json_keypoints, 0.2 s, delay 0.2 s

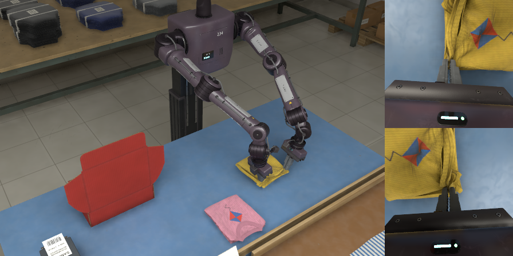R 613 -72 40, -7 24 -97, 100 2 -7, 3. L 622 78 40, -7 -24 -97, -100 2 7, 4. Base. Camera 1588 -1091 1350, -67 45 -60, 56 83 -1
{"right": {"points": [621.8, -101.1, 156.5, 601.9, -72.1, 41.2, 625.1, -71.7, 39.6]}, "left": {"points": [630.8, 107.7, 156.0, 610.2, 78.5, 40.9, 633.8, 78.0, 39.2]}, "base": [0.0, 0.0, 0.000]}

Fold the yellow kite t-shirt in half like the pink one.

{"right": {"points": [618.9, -101.8, 157.2, 595.9, -72.6, 40.9, 641.1, -72.5, 40.7]}, "left": {"points": [628.5, 107.8, 155.5, 604.8, 78.4, 39.4, 649.8, 78.2, 39.0]}}
